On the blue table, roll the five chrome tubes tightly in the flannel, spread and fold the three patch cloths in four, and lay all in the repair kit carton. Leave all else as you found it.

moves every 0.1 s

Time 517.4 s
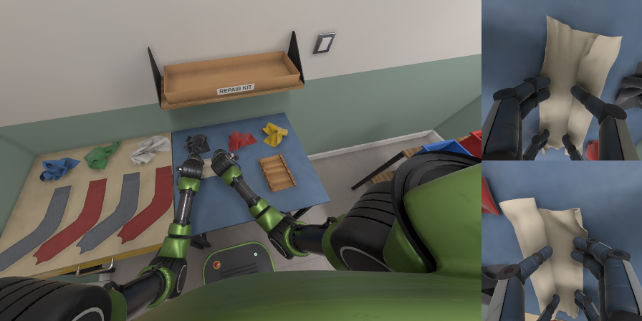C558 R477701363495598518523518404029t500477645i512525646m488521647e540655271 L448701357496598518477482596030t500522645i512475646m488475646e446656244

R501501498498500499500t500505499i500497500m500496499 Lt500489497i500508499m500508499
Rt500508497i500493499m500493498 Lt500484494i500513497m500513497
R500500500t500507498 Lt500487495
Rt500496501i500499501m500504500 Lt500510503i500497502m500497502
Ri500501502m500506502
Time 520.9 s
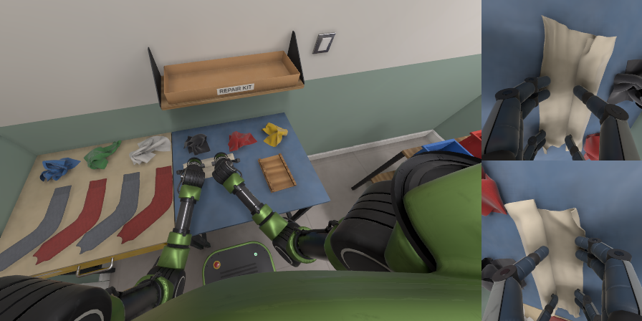C558 R478700362492594532522533408040t500471645i512528647m488529647e545656265 L448700355492594532478467592035t500527646i512475647m488475647e445657236

R501498495518500504500t500501500i500502501m500502501 L501499496518500504500t500499500
R501499495518500504500i500501501m500501501 L501499495518500505500t500499500i500497500
R501499496517500504500 L501500495517500505500m500498500
R501500497512499503500i500500501m500500501 L501500496512501503500i500498500
Ri500499500 Lm500499500
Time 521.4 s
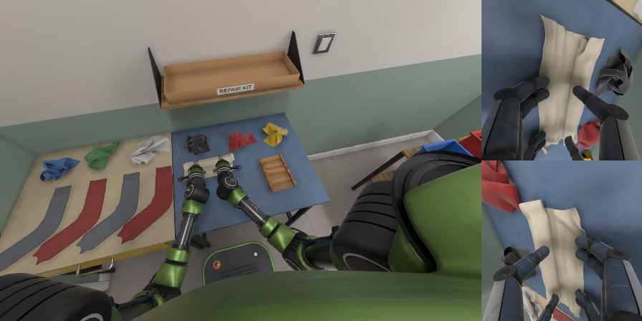C558 R478699361488584553519554418039t500472645i512528647m488529647e551657258 L448699355487584552480446582035t500526646i512474647m488474647e444657226

R500501499503500501500m500499500 L501501500i500499500
Lm500499500
hold
Li500499501
Rt500496500i500505499m500505499 Lt500505500i500494501m500494501
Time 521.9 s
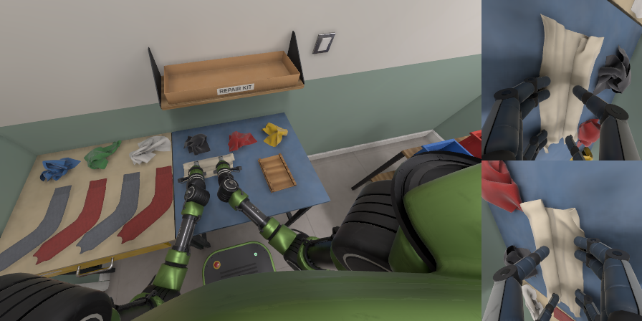C558 R478699361487582556519558420037t500472645i512527647m488527647e552657258 L448699354487582555481443580034t500526646i512475646m488475646e444657225

R500500501m500506499 L499500501t500506500i500491501m500492501
R500499503i500506499 L499500503m500491501
R499499506i500505500m500506500 L498500505i500491500m500491500
R498500508i500505501 L498501507i500492500m500492500
R498500510 L497501510i500493500m500493500
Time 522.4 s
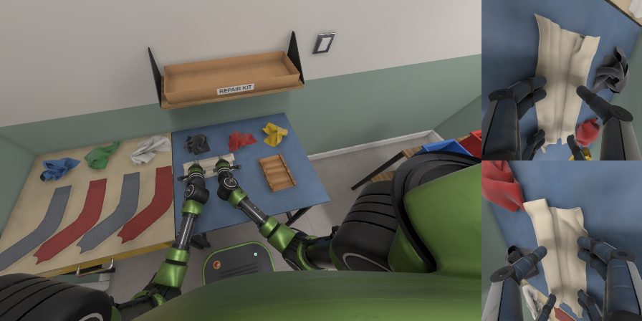C558 R477698363487582556519558420046t500468645i512531646m488532646e551657259 L448699357487582555481443580046t500532646i512469646m488469646e444657227

R498500512m500503501 L497501511i500494501
R498500513i500502501m500502501 L497502512
R497500513m500501501 L497502512i500496501
R497500512i500501501 L497501511i500497501m500497501
R497500512m500500501 L496501511m500498502
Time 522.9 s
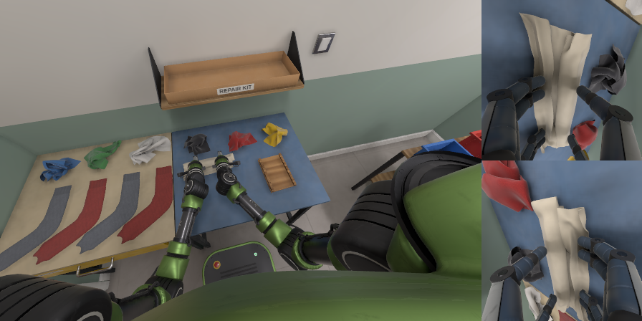C558 R476698369487582556519557420047t500468645i512532647m488532646e548657262 L447698361487583555481444580048t500532646i512467646m488467646e445657231

R498500511 L496501511i500498502
R498500511i500501500m500500501 L497501510i500499501m500499501
R498500509i500500501 L498501508m500499501
R499500507i500500501 L498501506i500499501m500499501
Ri500499500m500500501 Li500499501
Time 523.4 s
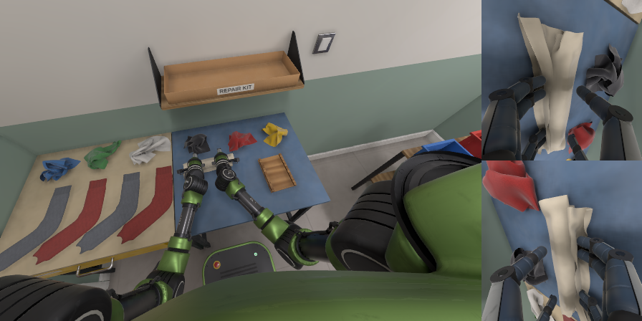C558 R475698372487582556519557420046t500468645i512531647m488531647e545656265 L446698365487583555481444580046t500532646i512468647m488468647e445657235

Rm500501500 Li500500501m500499500
Ri500500499m500500499 Lm500499500
Lm500500499
Li500499500
hold
R499498500 L500499500
R499497501 L500498501i500499500
R499495502499500500500 L499495502
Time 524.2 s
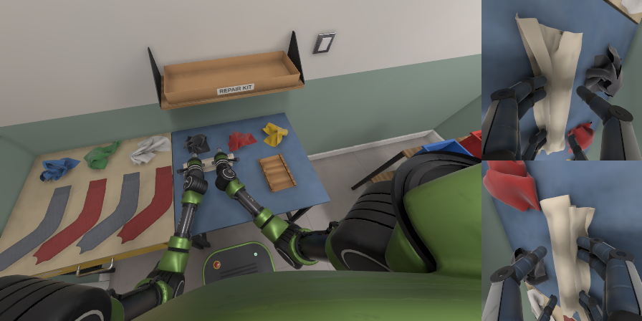C558 R475698373487582556519558420045t500468645i512531646m488531646e545656265 L446698365487582555481443580045t500532646i512469647m488469646e445657235

R500493502 L499493503500500500500i500499499m500501500
R499491503498500500500 L499491503499500500500i500500499
R499490503 L500491503498500500500
R499490504498500499500 L500490504497500499500i500501500
R500491504497500499500 L499490505497500499500
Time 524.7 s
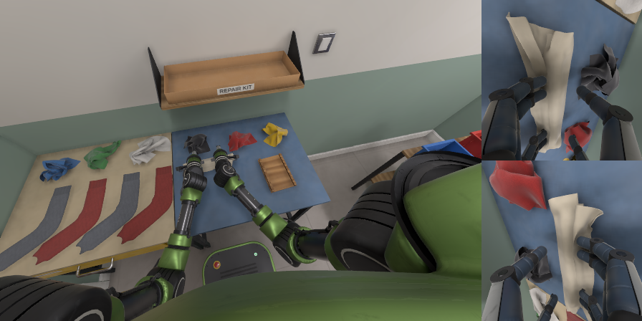C558 R475695374487583554519556419045t500468645i512531646m488531646e544656266 L445695366487584553481445581045t500532646i512469646m488469646e446657237

R499491505497500499500 L499491505497500499500
R499491505497500499500 L499492505497500499500
R499492506497500499500 L499492505497500499500
R499493506497500500500 L498492507497500499500
R498495507496500500500 L498494508497500500500
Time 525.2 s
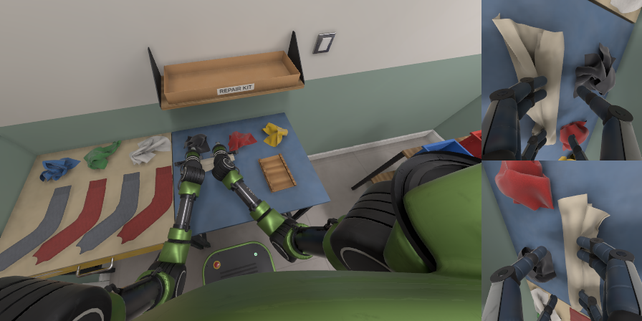C558 R474692376488586550520552417045t500468645i512531646m488531646e542655269 L445692369488586550480449584045t500532646i512470646m488470646e446656241

R498496508496500499500 L498496508497500500500
R498497509497500499500 L498498508497500499500
R498498509497500499500 L498498509497500499500
R498499509 L498499509
R498499509 L498499509498500500500
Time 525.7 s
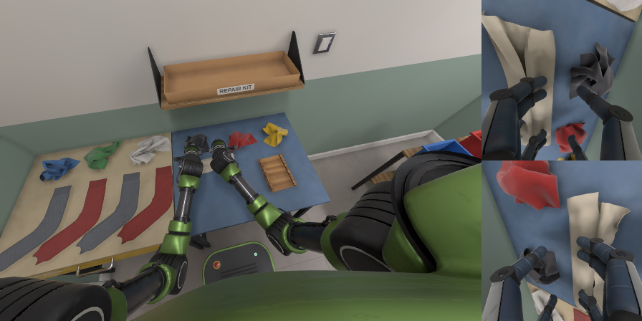C558 R473691381489588546520547414045t500468645i512531646m488531646e538654274 L444691373489588545479453586045t500532646i512470646m488470646e446655247

R498499508499500500500 L498500508
R498499508 L498499508
R499500508 L498499508
R499500508 L498500507
R499500506 L499500506
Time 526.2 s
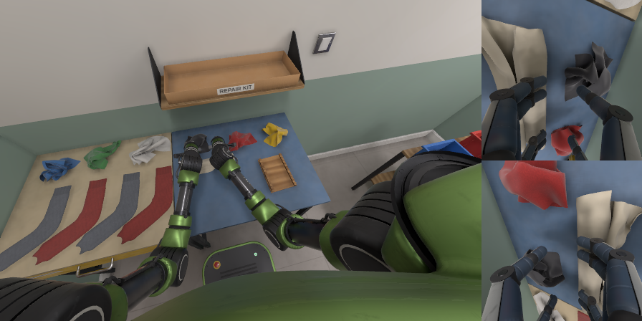C558 R473691384489589545520546414045t500468645i512531646m488531646e536653277 L443691377489589544479455587045t500532646i512470646m488470646e446655251

R499499504 L499500505
hold
R500499500
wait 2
R501498498 L501497497
R501496495 L502495495501500500500
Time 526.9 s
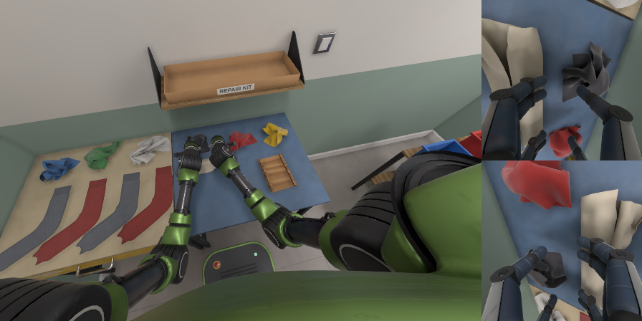C558 R472691386489589545520546414045t500468645i512531646m488531646e536653278 L442691378489589544479454587045t500532646i512470646m488470646e446654252

R502493491502500500500 L503493491502500500500
R503492487503500501500 L503492488503500501500
R504495484504500501500 L504494484503500501500
R505497482504500501500 L505498482504500501500
R505501481504500501500 L505501481504500501500
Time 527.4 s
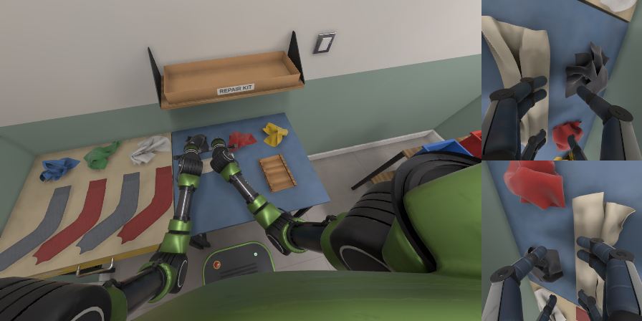C558 R473689381488587548520550416045t500468645i512531646m488531646e539654273 L444689373488587548480451585045t500532646i512470646m488470646e446656246

R505503481504500501500 L504503481504500501500
R504505482504500501500 L504505481504500501500
R504508484504500501500 L504507483504500501500
R503511487 L504512487
R502515491 L502515491
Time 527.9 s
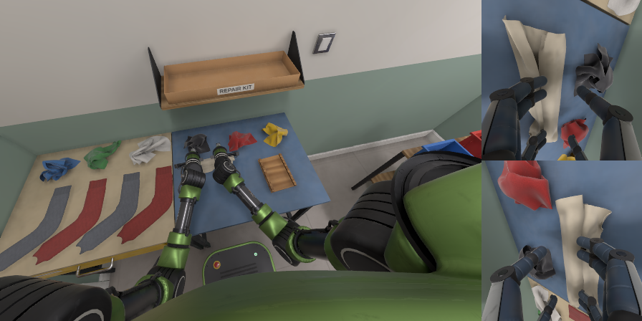C558 R475691374487584553519555418045t500468645i512531646m488531646e544656266 L445692366487584553480446582045t500532646i512470646m488470646e446657237

R501517495 L501516496
R501517498 L501516497
R500513499 L501513499
R500509499 L501510498
L500505499
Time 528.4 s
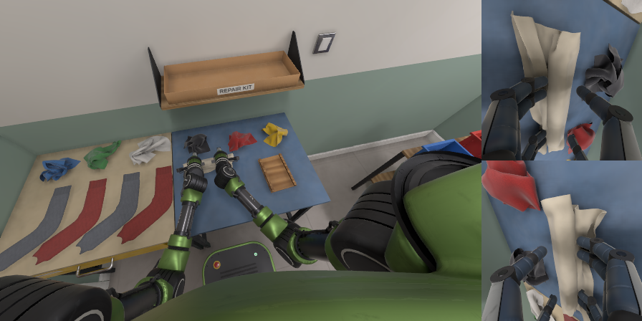C558 R475698372487584553519555419045t500468645i512531646m488531646e545656265 L446698365487584553480446582044t500532646i512471646m488470646e446657235

R501502499
hold
Li500499500
Rm500500501
hold
Rm500501501
R500500498 L501500498m500499501
R501500497 L501500496
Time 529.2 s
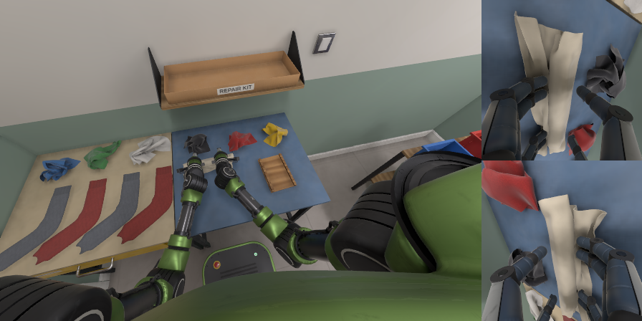C558 R475698372487584553519555418045t500468645i512530646m488529647e545656265 L446699365487584553480446582044t500532646i512470646m488470646e446657236

R502500494i500500501 L502500493
R503499491m500502501 L502500490
R503499487m500503501 L503500488m500498500
R503500485 L504499486
R503500485m500502500 L504499486
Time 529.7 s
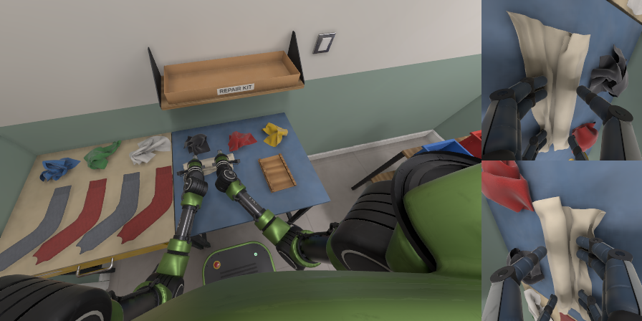C558 R476698368487584553519555419045t500468645i512530647m488530647e547656263 L447699361487584553480446582044t500532646i512470646m488470647e445657232

R503500486i500501500 L504500486m500498500
R503500488 L503499488
R503500490 L502500490m500499500
R502500493m500503500 L501500493
Ri500502499
